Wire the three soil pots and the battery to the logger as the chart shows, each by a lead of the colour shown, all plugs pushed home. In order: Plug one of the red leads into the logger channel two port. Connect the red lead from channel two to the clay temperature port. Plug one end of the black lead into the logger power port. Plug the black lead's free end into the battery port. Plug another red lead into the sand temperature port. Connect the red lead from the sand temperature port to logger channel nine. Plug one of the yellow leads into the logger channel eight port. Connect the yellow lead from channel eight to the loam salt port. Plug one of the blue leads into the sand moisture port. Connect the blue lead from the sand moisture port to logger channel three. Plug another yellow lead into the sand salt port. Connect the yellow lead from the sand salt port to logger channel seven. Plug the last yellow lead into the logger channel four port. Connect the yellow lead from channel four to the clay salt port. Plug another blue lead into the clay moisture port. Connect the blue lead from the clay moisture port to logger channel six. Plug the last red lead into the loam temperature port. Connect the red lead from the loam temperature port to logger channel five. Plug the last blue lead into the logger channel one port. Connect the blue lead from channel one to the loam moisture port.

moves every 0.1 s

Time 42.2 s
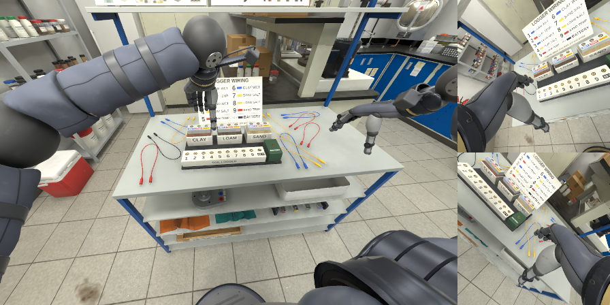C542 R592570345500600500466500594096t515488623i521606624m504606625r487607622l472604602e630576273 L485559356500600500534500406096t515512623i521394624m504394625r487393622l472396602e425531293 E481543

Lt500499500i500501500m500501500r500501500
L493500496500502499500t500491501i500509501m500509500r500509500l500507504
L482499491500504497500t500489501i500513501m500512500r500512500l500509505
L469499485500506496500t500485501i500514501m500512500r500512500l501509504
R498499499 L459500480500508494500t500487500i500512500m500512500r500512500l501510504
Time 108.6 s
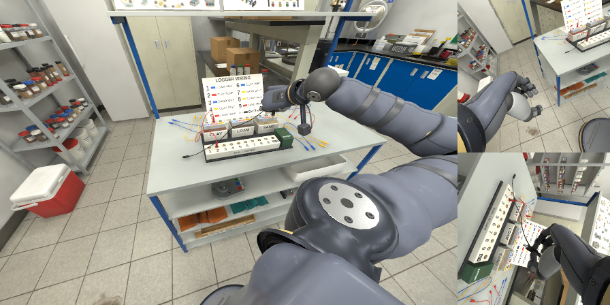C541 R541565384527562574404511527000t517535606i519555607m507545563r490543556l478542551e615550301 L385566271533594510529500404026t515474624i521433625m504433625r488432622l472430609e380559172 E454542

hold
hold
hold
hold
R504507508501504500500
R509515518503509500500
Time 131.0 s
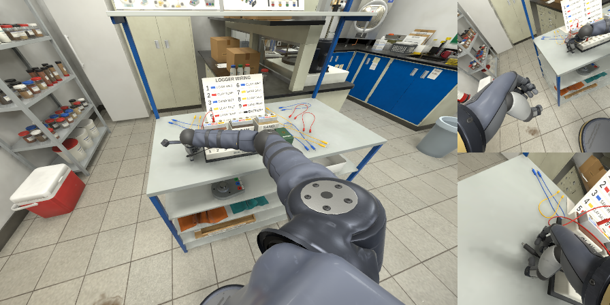C541 R450639400500600500478500598018t517524607i517570608m506544574r491540566l479539559e533580353 L385566271533594510529500404026t515474624i521433625m504433625r488432622l472430609e380559172 E454542

R503478500i500498500
R506478501t500501500
R511484503
R514491503
R511498502
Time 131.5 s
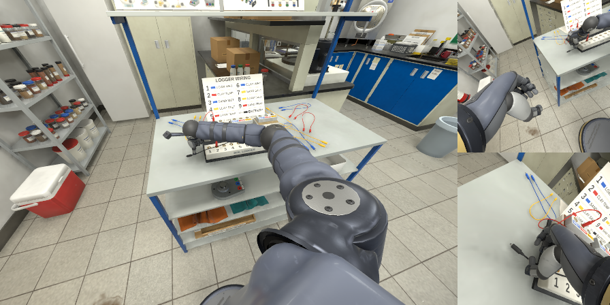C541 R455631401500600500478500598016t517525607i517568608m506544574r491540566l479539559e538576355 L385566271533594510529500404026t515474624i521433625m504433625r488432622l472430609e380559173 E454542

R506503501
R503503501
hold
hold
R496503499500503499500
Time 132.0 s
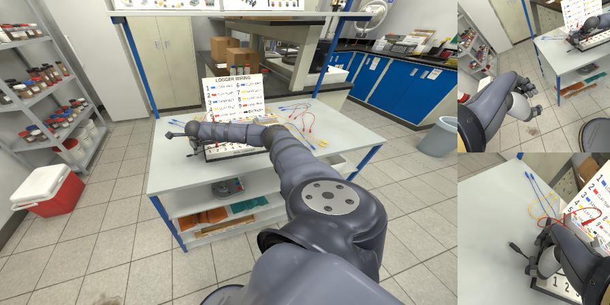C541 R456632402500600500479500598016t517525607i517568608m506544574r491540566l479539559e540576355 L385566271533594510529500404026t515474624i521433625m504433625r488432622l472430609e380559173 E454542

R492506499500506499500
R488508498500508500500
R487510498500509500500
R489509498500508500500
R492508498500506500500
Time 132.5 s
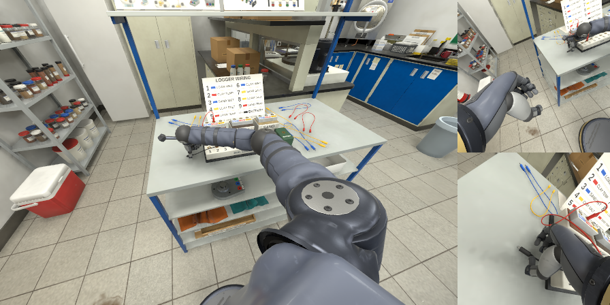C541 R450636401500600500493500600016t517525607i517568608m506544574r491540566l479539559e531580354 L385566271533594510529500404026t515474624i521433625m504433625r488432622l472430609e380559173 E454542

R495510499500503500500
R499514500
R500513500
R500509500
R500505500
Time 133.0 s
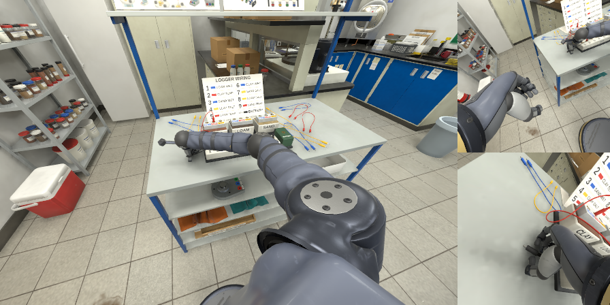C541 R449642401501600500495500600016t517525607i517568608m506544574r491540566l479539559e528582352 L385566271533594510529500404026t515474624i521433625m504433625r488432622l472430609e380559173 E454542

R500503500
hold
hold
hold
R500503499500501500500t501504500i501495500
R501505498500502500500
